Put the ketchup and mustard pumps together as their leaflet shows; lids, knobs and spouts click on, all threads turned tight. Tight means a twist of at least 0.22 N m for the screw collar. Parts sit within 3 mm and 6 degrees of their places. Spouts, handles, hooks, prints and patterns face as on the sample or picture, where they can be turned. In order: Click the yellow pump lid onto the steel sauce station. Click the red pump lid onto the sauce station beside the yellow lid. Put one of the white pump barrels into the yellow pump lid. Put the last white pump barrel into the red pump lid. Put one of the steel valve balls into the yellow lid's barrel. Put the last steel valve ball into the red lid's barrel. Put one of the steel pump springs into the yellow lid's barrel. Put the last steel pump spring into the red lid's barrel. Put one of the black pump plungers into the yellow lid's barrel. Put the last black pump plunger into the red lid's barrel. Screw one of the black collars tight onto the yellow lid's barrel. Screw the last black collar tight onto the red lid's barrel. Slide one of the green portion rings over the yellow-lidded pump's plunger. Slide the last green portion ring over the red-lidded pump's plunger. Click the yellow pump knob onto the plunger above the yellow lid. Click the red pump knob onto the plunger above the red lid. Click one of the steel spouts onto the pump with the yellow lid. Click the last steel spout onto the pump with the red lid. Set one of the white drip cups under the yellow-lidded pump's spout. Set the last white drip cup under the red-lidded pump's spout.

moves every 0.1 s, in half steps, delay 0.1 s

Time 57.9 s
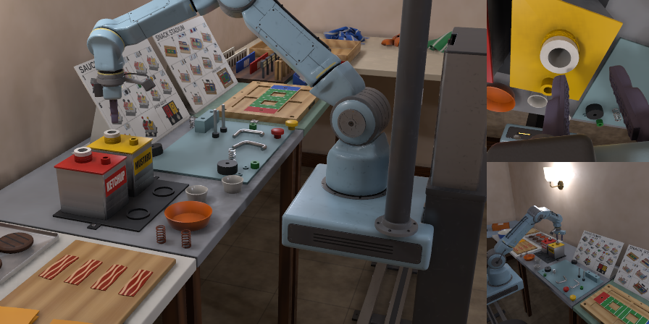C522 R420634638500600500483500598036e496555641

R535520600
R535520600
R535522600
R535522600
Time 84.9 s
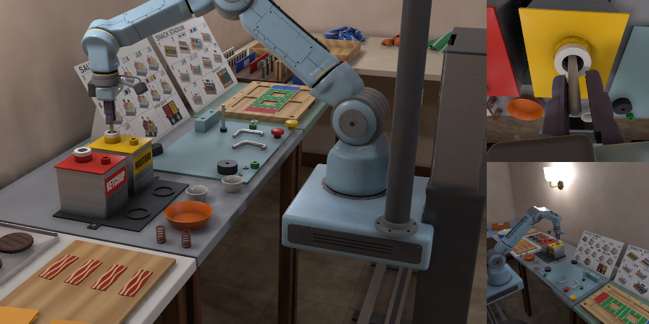C522 R416633632500600500508500600016e494556638

R501446498
R505442504500500500506
R516454519
R528474541e530480523
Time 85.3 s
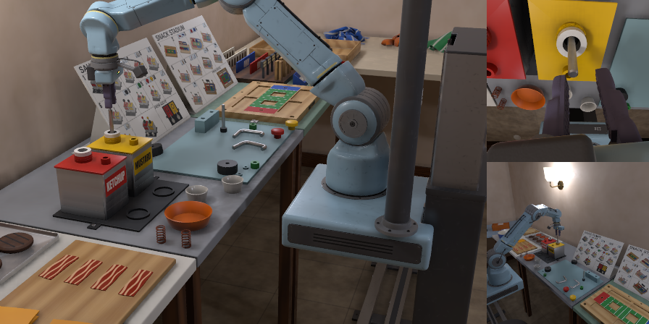C522 R417622633500600500508500600025e496552636

R541500562e537482537
R551518576e543484542
R557524584e544484544
R559526588e544486544
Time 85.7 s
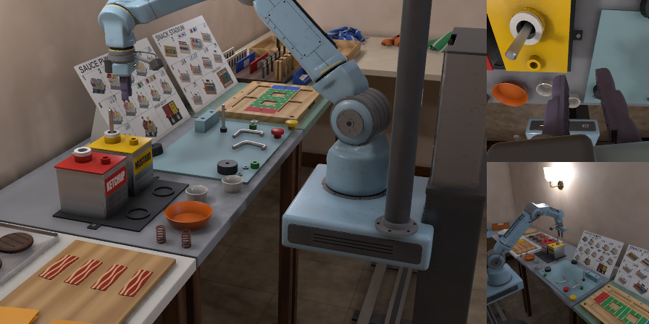C522 R426622647500600500508500600025e504548643

R560526589e543490542
R557526587e541494541
R559526588e541496541
R559526588e540500540
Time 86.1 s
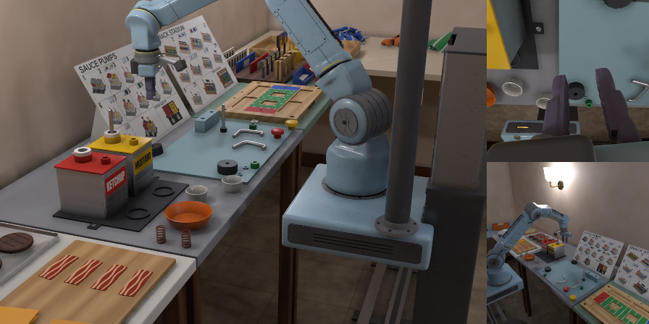C522 R439628666500600500508500600025e513546652

R561526588
R560526586
R559526588
R559526588
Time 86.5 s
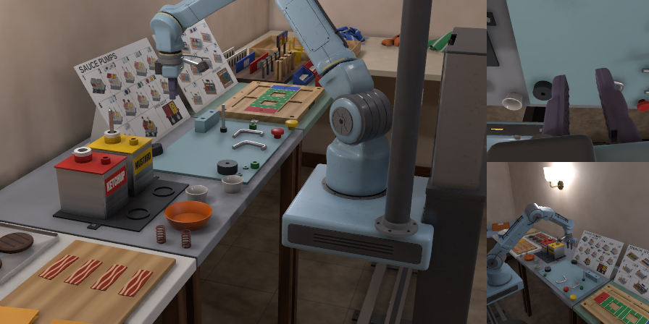C522 R452633685500600500508500600025e521546661

R559526588
R559526588
R559526588e534522546
R560526586
